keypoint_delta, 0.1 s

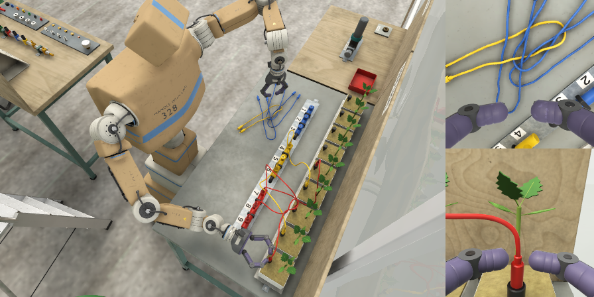R 167 1092 220, 85 -1 -52, -52 0 -85, 16, tips 0 -17 131, 0 15 130. L 234 1060 937, 4 100 -3, 95 -3 30, 18, tips 0 17 130, 0 -17 130. Base. Camera 2083, 0 85 52, 100 0 0

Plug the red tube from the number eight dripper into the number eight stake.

R472482504506512512503512503t500499499i500503500 L511511515487500514511499491t500500500i500500500 B500500500
